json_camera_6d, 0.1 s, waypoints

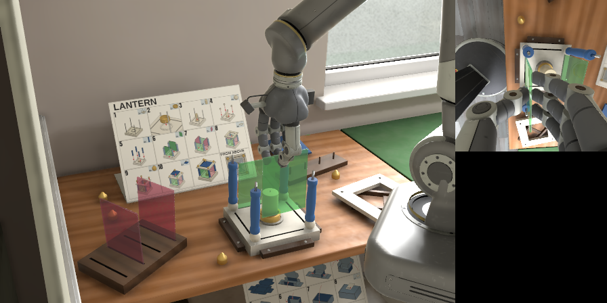R 119 8 1228, -2 85 52, -35 -49 80, 0, tips 0 -13 175, 30 7 177, 0 8 178, -30 10 178. Base. Camera 793, -1 -90 -44
{"arm": {"position": [0.119, 0.008, 1.228], "rotation": [-0.937, 0.164, -0.309, -0.349, -0.494, 0.796], "gripper": 0.000, "thumb": [0.000, -0.013, 0.175], "index": [0.030, 0.007, 0.177], "middle": [0.000, 0.008, 0.178], "ring": [-0.030, 0.010, 0.178]}, "base": [0.000, 0.000, 0.000]}

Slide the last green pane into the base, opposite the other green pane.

{"arm": {"position": [0.120, 0.028, 1.238], "rotation": [-0.907, 0.194, -0.375, -0.421, -0.480, 0.770], "gripper": 0.000, "thumb": [0.000, 0.004, 0.167], "index": [0.030, -0.005, 0.172], "middle": [0.000, -0.002, 0.174], "ring": [-0.030, 0.001, 0.174]}, "base": [0.000, 0.000, 0.000]}
